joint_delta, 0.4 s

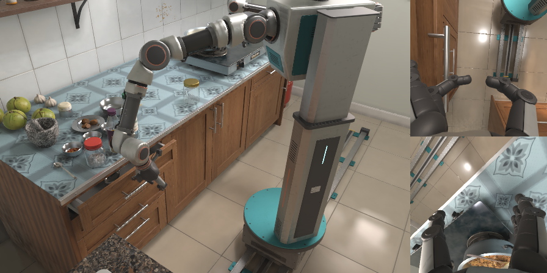R joints 76 -9 -74 60 69 -98 -24, 644 91 976, 0 0 -100, 0 100 0, 126, tips 0 -75 145, 23 74 147, 0 74 147, -23 74 147. L joints -8 84 -105 62 -134 -51 -94, -59 679 696, 20 -27 -94, -80 -60 0, 24, tips 0 21 129, 23 -104 128, 0 -20 131, -23 -102 130. Torso joints 733. Base. Camera -1071 812 1608, 79 -26 -56, -31 -95 1

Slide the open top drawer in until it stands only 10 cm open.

R500501500502500500501500 L464501491526556485441519t500512502i500498498m500488502r500498499
